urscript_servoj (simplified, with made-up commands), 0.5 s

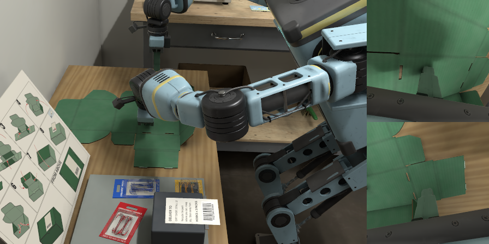R joints 137 34 -110 93 103 -74 55, 556 -174 821, -1 5 -100, 1 -100 -5, 0. L joints 112 28 -93 84 -82 57 -130, 572 48 735, 1 -48 -88, -1 -88 48, 0. Torso joints 304. Base. Camera 496 1166 1450, -3 -84 -54, -100 0 5
right: servoj([2.3861, 0.5991, -1.9277, 1.6266, 1.7911, -1.2992, 0.9537])
right: rq_move(255)
left: servoj([1.9546, 0.4911, -1.6287, 1.4606, -1.4260, 0.9935, -2.2764])
left: rq_move(255)
set_torso([0.304])
set_base([0.000, 0.000, 0.0000])

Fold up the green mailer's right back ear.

right: servoj([2.2242, 0.3889, -1.9696, 1.1458, 1.7685, -1.2902, 0.7091])
left: servoj([1.9319, 0.4737, -1.6444, 1.4322, -1.4397, 0.9812, -2.2847])
set_base([0.000, 0.000, -0.0002])
